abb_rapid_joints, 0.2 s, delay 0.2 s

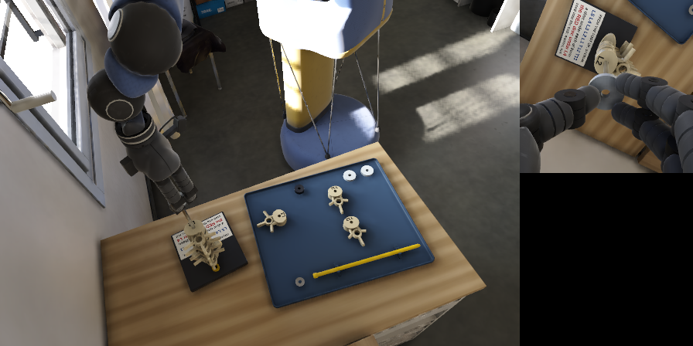R joints 10 132 -44 75 -72 46 64, 310 -1035 355, 1 -1 -100, 100 -2 1, 11, tips 0 -17 177, 15 17 179, -15 16 179. Torso joints 505. Base. Camera 742 -1154 935, -46 37 -81, 74 67 -11
MoveAbsJ [10.3,132.0,-43.9,75.2,-71.7,46.5,64.2], vmax, fine, tool0;
g_MoveTo 11.4;
Set_thumb [0.0,-17.2,176.6];
Set_index [15.2,17.1,178.5];
Set_middle [-15.2,16.2,178.6];
Set_torso [504.5];
Set_base [0.0,0.0,0.0];

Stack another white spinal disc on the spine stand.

MoveAbsJ [11.0,131.5,-44.0,75.9,-71.4,45.7,64.9], vmax, fine, tool0;
g_MoveTo 0.0;
Set_thumb [0.0,-3.2,170.7];
Set_index [15.2,4.3,173.6];
Set_middle [-15.2,4.4,173.7];
Set_base [0.1,0.0,0.0];
